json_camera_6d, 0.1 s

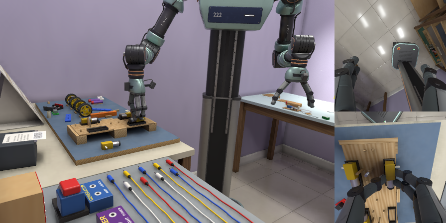R -122 15 1021, -3 97 25, 56 22 -80, 12, tips 0 -15 145, 12 15 147, -12 13 147. L 518 -37 1079, -4 96 26, -99 -7 11, 126, tips 0 75 145, 12 -74 147, -12 -74 147. Base. Camera 379, 4 -96 -27
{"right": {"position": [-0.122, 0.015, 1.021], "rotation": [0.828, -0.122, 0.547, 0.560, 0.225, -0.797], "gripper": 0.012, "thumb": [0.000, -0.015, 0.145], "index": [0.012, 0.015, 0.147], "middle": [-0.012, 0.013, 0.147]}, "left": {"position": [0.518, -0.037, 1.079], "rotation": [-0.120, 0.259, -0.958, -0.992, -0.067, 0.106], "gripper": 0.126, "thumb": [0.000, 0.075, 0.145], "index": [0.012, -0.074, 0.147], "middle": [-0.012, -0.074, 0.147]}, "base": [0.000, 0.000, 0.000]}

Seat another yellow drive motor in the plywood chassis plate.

{"right": {"position": [-0.121, 0.016, 1.022], "rotation": [0.827, -0.104, 0.552, 0.560, 0.228, -0.796], "gripper": 0.000, "thumb": [0.000, -0.001, 0.139], "index": [0.012, 0.003, 0.142], "middle": [-0.012, 0.002, 0.142]}, "left": {"position": [0.519, -0.037, 1.079], "rotation": [-0.120, 0.259, -0.958, -0.992, -0.066, 0.106], "gripper": 0.126, "thumb": [0.000, 0.075, 0.145], "index": [0.012, -0.074, 0.147], "middle": [-0.012, -0.074, 0.147]}, "base": [0.000, 0.000, 0.000]}
